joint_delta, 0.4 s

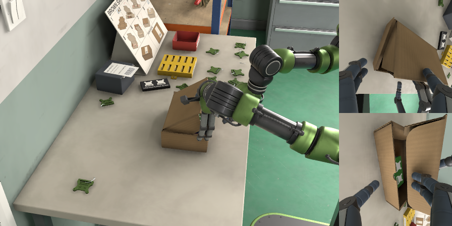R joints -42 -19 123 -6 -96 35, 396 -37 82, 76 8 -64, 64 7 77, 69, tips 0 -44 145, 12 43 146, -12 42 147. L joints -6 -16 123 53 -67 115, 436 57 119, 28 -34 -90, 36 -83 42, 120, tips 0 69 146, 12 -68 146, -12 -68 146. Torso joints 678. Base. Camera 237 1024 868, 24 -77 -60, -96 -29 -1

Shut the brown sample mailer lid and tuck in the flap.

R501501496501502500501i500500500m500502500 L499498500500500497499t500499500i500499501m500501501 B500500500
